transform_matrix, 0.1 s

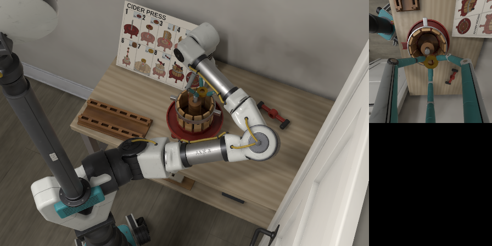R 226 -536 270, 0 -1 -100, 16 -99 1, 33, tips 0 -22 198, 21 12 199, -19 11 199. Base. Camera -562 -95 1595, 45 -21 -87, -43 -90 -1
matrix: 0.987 0.161 -0.002 0.226 0.161 -0.987 -0.015 -0.536 -0.005 0.014 -1.000 0.270; gripper: 0.033; thumb: 0.000 -0.022 0.198; index: 0.021 0.012 0.199; middle: -0.019 0.011 0.199
base: 0.000 0.000 0.000

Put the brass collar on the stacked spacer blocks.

matrix: 0.987 0.161 0.001 0.235 0.161 -0.987 -0.001 -0.512 0.001 0.001 -1.000 0.268; gripper: 0.017; thumb: 0.000 -0.014 0.196; index: 0.005 0.003 0.194; middle: -0.006 0.006 0.195
